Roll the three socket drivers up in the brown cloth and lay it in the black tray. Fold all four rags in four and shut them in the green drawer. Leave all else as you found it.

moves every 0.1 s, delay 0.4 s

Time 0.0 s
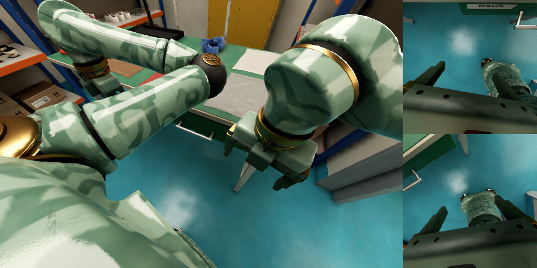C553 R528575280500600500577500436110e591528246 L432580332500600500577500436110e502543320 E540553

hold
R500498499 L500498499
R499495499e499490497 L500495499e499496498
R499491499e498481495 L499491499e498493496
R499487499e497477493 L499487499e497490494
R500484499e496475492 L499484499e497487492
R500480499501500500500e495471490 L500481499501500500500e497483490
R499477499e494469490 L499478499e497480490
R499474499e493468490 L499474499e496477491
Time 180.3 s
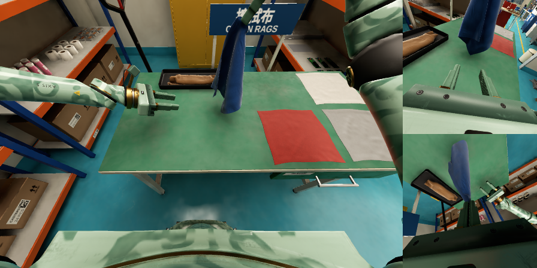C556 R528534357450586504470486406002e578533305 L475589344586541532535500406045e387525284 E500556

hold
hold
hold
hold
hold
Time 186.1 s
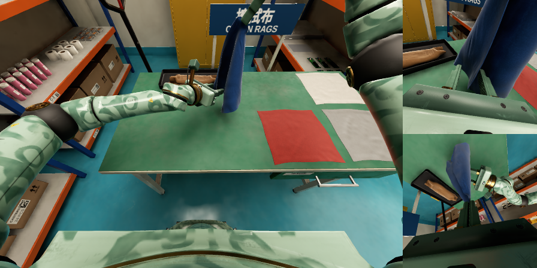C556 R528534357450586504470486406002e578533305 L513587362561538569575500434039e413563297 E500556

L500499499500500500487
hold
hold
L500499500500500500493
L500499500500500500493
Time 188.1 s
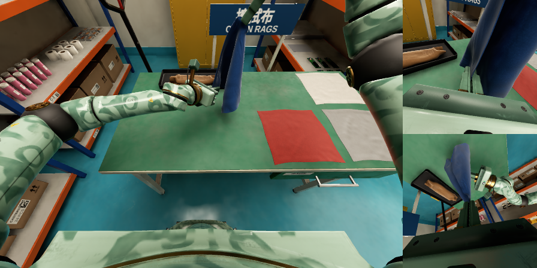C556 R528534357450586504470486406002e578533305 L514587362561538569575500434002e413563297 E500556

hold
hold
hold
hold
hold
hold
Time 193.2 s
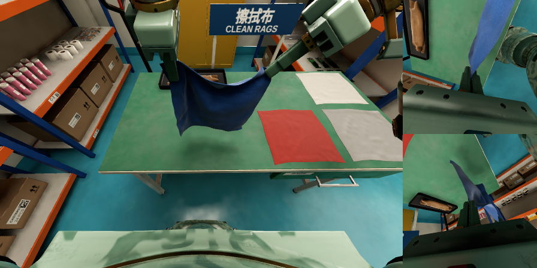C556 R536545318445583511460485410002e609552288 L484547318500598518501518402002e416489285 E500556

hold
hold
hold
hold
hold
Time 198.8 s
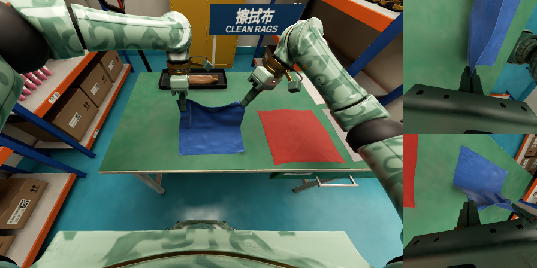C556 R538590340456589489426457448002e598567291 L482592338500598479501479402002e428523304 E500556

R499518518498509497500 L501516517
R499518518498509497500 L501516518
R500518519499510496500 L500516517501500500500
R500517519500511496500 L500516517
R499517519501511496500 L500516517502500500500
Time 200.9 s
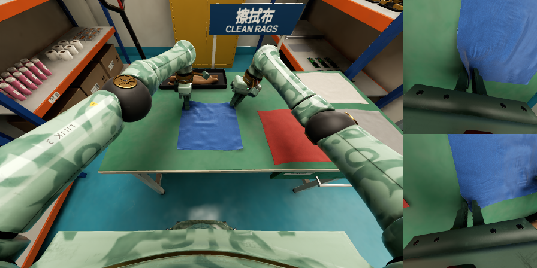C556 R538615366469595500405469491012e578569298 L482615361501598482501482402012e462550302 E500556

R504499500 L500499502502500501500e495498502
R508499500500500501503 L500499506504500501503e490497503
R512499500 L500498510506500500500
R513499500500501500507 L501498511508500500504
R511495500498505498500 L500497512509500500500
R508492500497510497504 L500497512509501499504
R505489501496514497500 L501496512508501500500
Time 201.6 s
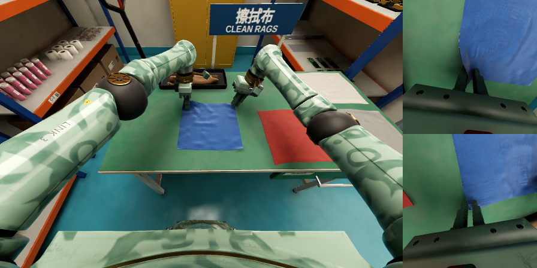C556 R540614366468595500406469491015e579569298 L482615363500599486501486401015e460549303 E500556

R504486501495516497503 L502496510506500500503
R503487500495516497500 L502497507506500500500
R502491500496517496500 L500497505505500500500
R501495500497518497500 L499497502503500500500
R500498500497518497500 L500496500
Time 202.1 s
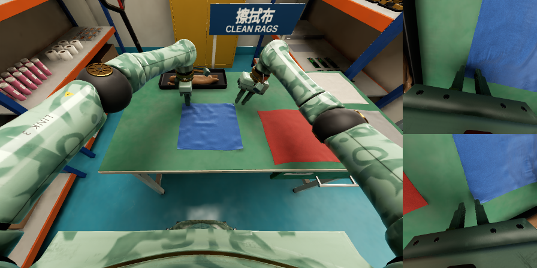C556 R545611367472596500404472508026e582567298 L482613370499600501500501400026e452546305 E500556

R500499501498517497500
R499499501498517497500 L501497499
R499499501498518498500 L500497499
R499499501499518498500 L500496499
R498499501499518497500 L500497499
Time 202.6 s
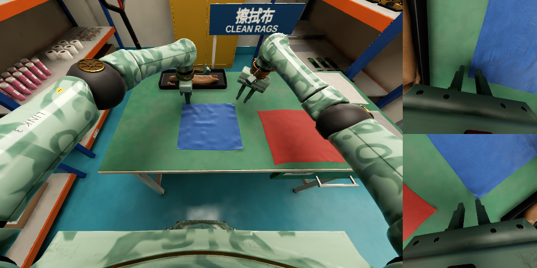C556 R546608367478598502411479541026e582564299 L482612372499600507501507400026e449544306 E500556

R497499500498518497500 L501497499
R497499500498517498500 L501497499
R497499501498517498500 L501497498
R496500501498518497500 L500497498
R495500501498518497500 L500497498
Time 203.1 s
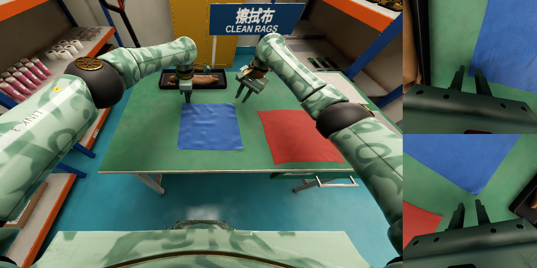C556 R545608368484599505429485569026e582564299 L483611372499600507500507400026e448543306 E500556

R495499501498518497500 L500497498
R495499501498518497500 L501496498
R494499500498517497500 L501497498
R493499500499517497503 L501497497500500500503
R492499501499518498500 L501497497
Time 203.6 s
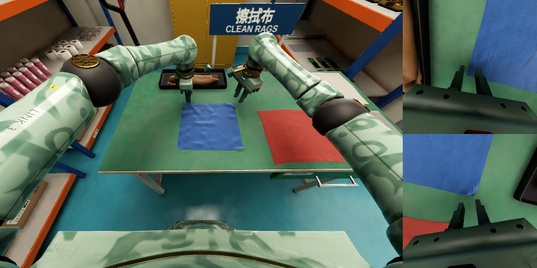C556 R543608369491599506456491589026e579562301 L483609371499600507500507400026e447542306 E500556

R492499501498517498500 L501497497
R494499501498513498500 L501498497
R495499500499509498500 L500498497
R498499500500505499500
L500499499
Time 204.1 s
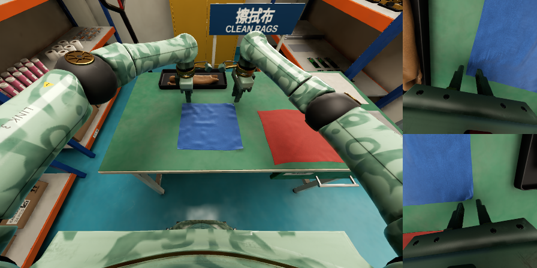C556 R539608369497600505487495599029e574560303 L484608370499600507500507400029e446541306 E500556

hold
hold
hold
R499499497 L499499498 B501499500
R497499495 L497499496e493494500 B503497500
R496500494 L496499494 B506496500
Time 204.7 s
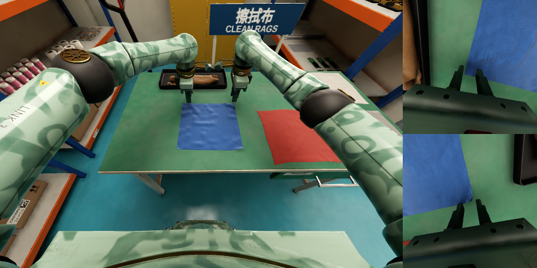C556 R538608370500600503499497600029e570558304 L484608369499600507500507400029e445540306 E500556

R495500492 L495500492 B508494500
R493500490 L493500491 B509493501
R492499489 L492499489 B510492501
R492499488 L491499488 B511491500
R492500488 L491500488 B511491500
R492500488 L492500489 B511491501
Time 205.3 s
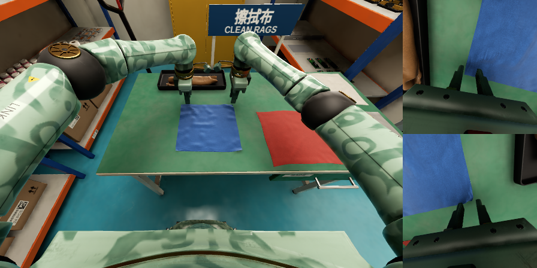C556 R536608367500600503499497600029e572559303 L482608367499600507500507400029e441538306 E500556

R493499489 L493499489 B510492501
R494499491 L493499490 B509493500
R495499492 L495499492 B507494500
R496499494 L497500495 B505496500
L498499497
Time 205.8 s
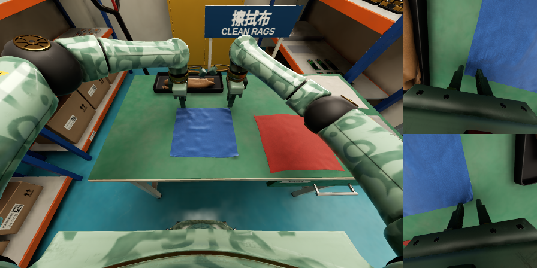C556 R531608361500600503499497600029e574561302 L478608361499600507500507400029e431535306 E500556

R499499498 L498499498
hold
hold
R500500500
hold
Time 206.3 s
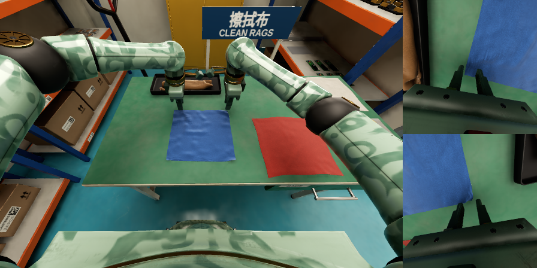C556 R529608358500600503499497600029e575562302 L475608358499600507500507400029e426534305 E500556

hold
hold
R499503500 L499502500499500500500
R497506501499500500500 L498506500498500500500
R495510501498500500500 L497510501497500500500
R494512502498500500500 L496512502496500500500
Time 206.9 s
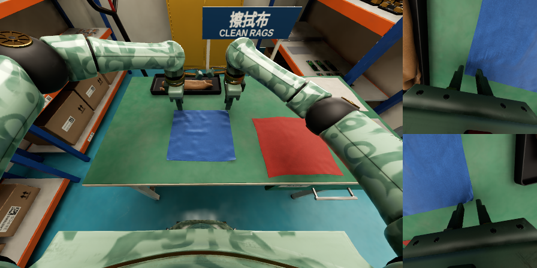C556 R529608358500600503499497600029e575562302 L475608358499600507500507400029e426534305 E500556

R494513502498500500500 L496512502496500499500
R494512502498500500500 L497512501496500499500
R495510501498500500500 L498509501497500500500
R497507501 L498507500
hold
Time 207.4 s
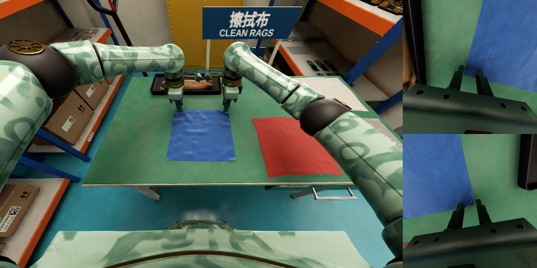C556 R527612359500600501499499600029e571563302 L474612358499600503500503400029e428537305 E500556

L499500500500500500500
L500499500
hold
hold
hold
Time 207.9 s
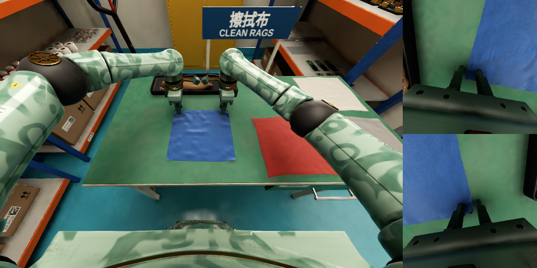C556 R525617360500600498499502600029e567564302 L473616359500600498500498400029e430541306 E500556

R500500499 L500500499
R500501499 L500501499
R500502500 L500502499
R500502500 L500502499
R500502499 L500502499
R500502499 L500502499
R500502500
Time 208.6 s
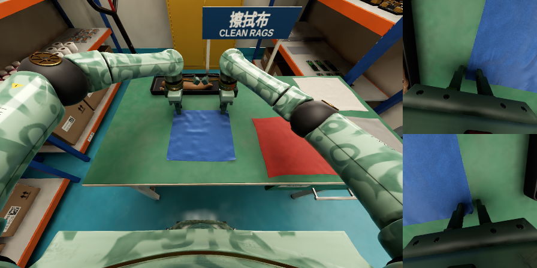C556 R525617359500600498499502600029e567565302 L473617359500600498500498400029e430542306 E500556

R500503500
R500502499499500500495 L500502499500500500495
R500502498
R500502498500500500495 L500502498500500500496
R500502497 L500502497
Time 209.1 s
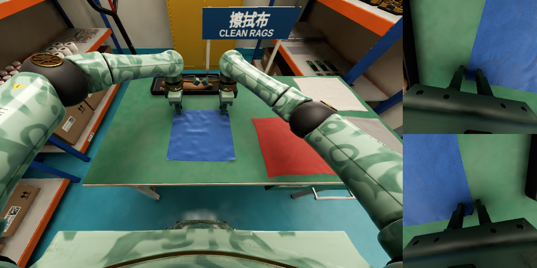C556 R525618360500600498499502600029e566565302 L473617359500600498500498400029e430542306 E500556

R500502497500500500496 L500502497500500500496
R500502497 L500502497
R500502497500500500496 L500502497500500500495
R501502497 L499502497
R501502496500500500494 L499502497500500500494
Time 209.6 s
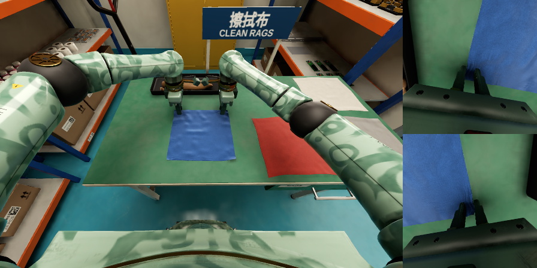C556 R525618359500600497499503600020e567565302 L473617358500600498500498400020e430542306 E500556

R500502495500500500494 L499502495500500500494
R500502495500500500495 L500502495
hold
hold
hold
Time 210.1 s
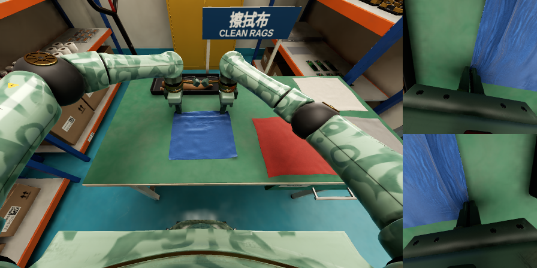C556 R525618358500600498499502600003e568566302 L473617357500600498500498400004e428541306 E500556

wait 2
R501497499501501499500 L499497499501500500500
R501490498503501499500 L499491498503499500500
R500482496505500500500 L499483496505499500500
R500478493506500500500 L500478493506500500495
R501479491507500499500 L500478490506500500500
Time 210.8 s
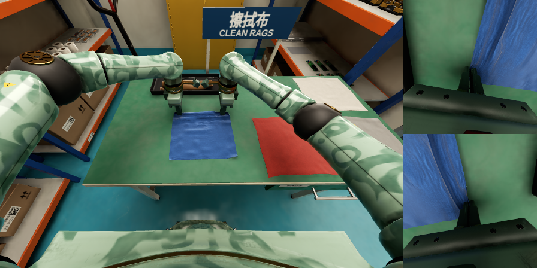C556 R525618356500600498499502600002e569566301 L473617356500600498500498400004e427541306 E500556

R500481488507500499500 L500481488506500500500
R500483485506500500500 L500483485506500501500
R500484483506500500500 L499484483506500501500
R501485481506500500500 L499485482506500500500
R500486481505500500500 L500486481506500500500
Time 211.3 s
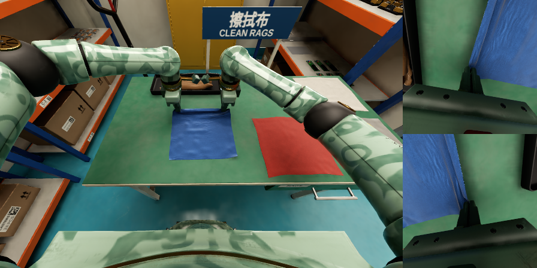C556 R525609354501600508500492600002e576564301 L473609353500600507501507400002e421534304 E500556

R500487481505500500500 L500487480506500500500
R501489480506500500500 L500489479506500500500e491483493
R501491479506500500500 L499491478506500500500
R500493478506500500500 L499492478506500500500
R500494478506500499500 L499494478505500500500
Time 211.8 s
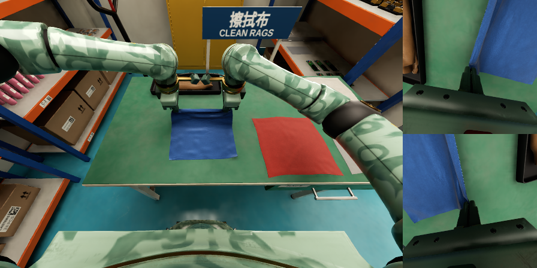C556 R525601345500598520500480598002e585562299 L473600344500598519501519402002e413525301 E500556

R501495478506500499500 L500496478505500501500
R500497478506500500500e507501497 L500497478506500501500
R500500478506500500500e505503497 L500499477507500500500
R500503478506500500500e504503497 L499502477507500500500
R500505478506500500500e504503497 L499505477506500500500
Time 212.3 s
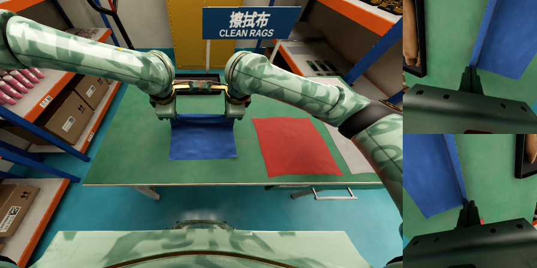C556 R525596333500595531500469595002e592559297 L473596333500595531501531405002e408518297 E500556

R501507479507500500500e502505497 L500507478506500501500
R501508480507500499500e501506497 L500509479506500501500
R500509480507500499500 L499510480507500501500
R500510480507500500500 L499511480508500500500
R500512481508500500500 L499512481508500500500
